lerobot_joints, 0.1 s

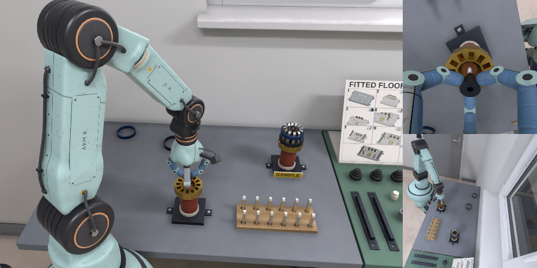R joints 38 7 134 5 36 -166, 260 -206 1011, 0 0 -100, -55 83 0, 21, tips 0 -18 131, 16 9 131, -17 10 131. Torso joints 314. Base. Camera -472 -295 1755, 78 5 -62, 6 -100 -1
{"j1.pos": 38.4, "j2.pos": 7.3, "j3.pos": 133.6, "j4.pos": 5.2, "j5.pos": 35.5, "j6.pos": -166.2, "grip.pos": 15, "thumb_x.pos": 0.0, "thumb_y.pos": -18.1, "thumb_z.pos": 131.2, "index_x.pos": 16.4, "index_y.pos": 8.8, "index_z.pos": 130.8, "middle_x.pos": -16.7, "middle_y.pos": 9.6, "middle_z.pos": 131.4, "t1.pos": 313.8, "forward.pos": 0.0, "left.pos": 0.0, "turn_left.pos": 0.0}

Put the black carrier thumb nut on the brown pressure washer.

{"j1.pos": 38.6, "j2.pos": 7.6, "j3.pos": 133.7, "j4.pos": 5.3, "j5.pos": 35.2, "j6.pos": -166.4, "grip.pos": 5, "thumb_x.pos": 0.0, "thumb_y.pos": -13.0, "thumb_z.pos": 127.8, "index_x.pos": 9.5, "index_y.pos": 5.6, "index_z.pos": 125.9, "middle_x.pos": -8.0, "middle_y.pos": 4.5, "middle_z.pos": 126.4, "t1.pos": 313.8, "forward.pos": -0.1, "left.pos": -0.1, "turn_left.pos": 0.0}
